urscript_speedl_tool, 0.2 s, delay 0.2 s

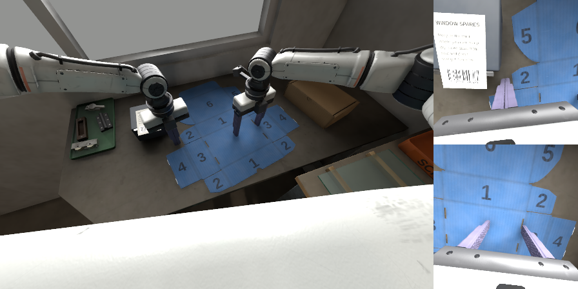R 117 502 386, 0 100 0, 87 0 49, 90. L -150 505 326, 1 100 1, 87 -1 49, 0. Base. Head -7 59. Camera 1267, 0 85 52, 100 0 0

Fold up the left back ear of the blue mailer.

speedl(in_tool([0.000, 0.000, 0.000, 0.00, 0.00, 0.00]), a=5) # right
rq_move(76) # right
speedl(in_tool([0.004, 0.041, -0.014, 0.00, 0.00, 0.00]), a=5) # left
rq_move(245) # left
set_base([0.000, 0.000, 0.00])
set_head([0.00, 0.00])
